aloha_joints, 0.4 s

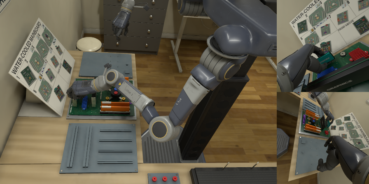R joints 90 90 -101 106 118 -55 -57, 384 -306 162, 0 0 -100, 50 87 0, 32, tips 15 15 109, 16 80 109, 6 44 74, -10 40 66, -21 39 60. L joints 27 38 -80 82 -11 -54 67, 595 39 46, 34 -8 -94, -94 0 -35, 16, tips 15 -33 123, 24 -64 125, 6 -64 125, -10 -41 59, -22 -41 53. Torso joints 609. Base. Camera 424 746 825, -12 -69 -72, -99 6 10
[0.469, 0.663, -1.389, 1.438, -0.190, -0.946, 1.177, 0.17, 0.015, -0.033, 0.123, 0.024, -0.064, 0.125, 0.006, -0.064, 0.125, -0.010, -0.041, 0.059, -0.022, -0.041, 0.053, 1.573, 1.574, -1.768, 1.845, 2.059, -0.958, -0.995, 0.33, 0.015, 0.015, 0.109, 0.016, 0.080, 0.109, 0.006, 0.044, 0.074, -0.010, 0.040, 0.066, -0.021, 0.039, 0.060, 0.609, 0.000, 0.000, 0.000]

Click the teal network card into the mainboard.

[0.470, 0.665, -1.388, 1.442, -0.187, -0.950, 1.174, 0.18, 0.015, -0.031, 0.124, 0.024, -0.063, 0.125, 0.006, -0.063, 0.125, -0.010, -0.042, 0.064, -0.021, -0.039, 0.058, 1.573, 1.573, -1.768, 1.844, 2.059, -0.958, -0.995, 0.33, 0.015, 0.015, 0.109, 0.016, 0.080, 0.109, 0.006, 0.044, 0.074, -0.010, 0.040, 0.066, -0.021, 0.039, 0.060, 0.609, 0.000, 0.000, 0.001]
